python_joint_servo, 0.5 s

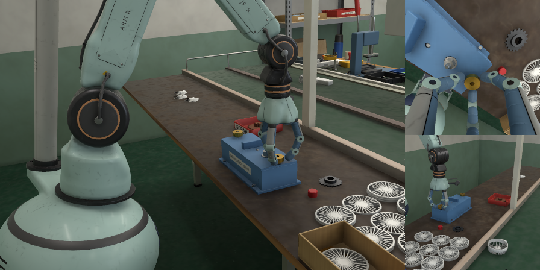R joints 21 9 123 7 38 67, 338 -136 88, 0 0 -100, -6 -100 0, 34, tips 0 -25 147, 22 13 147, -21 13 147. Torso joints 155. Camera -306 -776 466, 53 78 -33, 82 -58 -7
arm.servo_j([0.370, 0.155, 2.151, 0.118, 0.656, 1.171])
arm.gripper.move(0.034)
arm.move_thumb(0.000, -0.025, 0.147)
arm.move_index(0.022, 0.013, 0.147)
arm.move_middle(-0.021, 0.013, 0.147)
torso.move(0.155)

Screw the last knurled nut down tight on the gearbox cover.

arm.servo_j([0.369, 0.154, 2.152, 0.115, 0.654, -0.006])
arm.move_thumb(0.000, -0.026, 0.147)
arm.move_middle(-0.022, 0.013, 0.146)
